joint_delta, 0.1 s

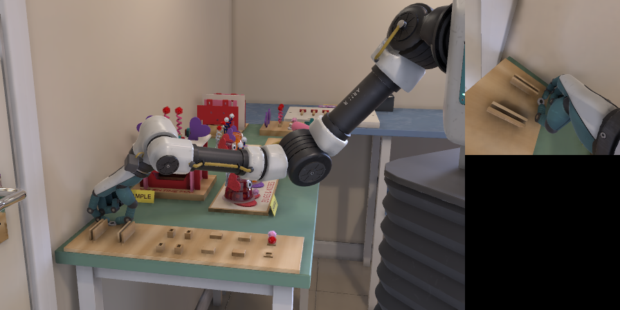R joints 24 29 77 7 -71 35, 534 -507 4, 0 0 -100, 77 -64 0, 4, tips 18 33 105, 18 61 106, 7 44 67, -10 40 59, -21 40 54. Torso joints 360. Base. Camera 784 486 434, -46 -85 -27, -88 48 0

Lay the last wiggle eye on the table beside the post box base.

R505509521508475499496t500503500i500497499m500501499r500501499l500501499 B500500500
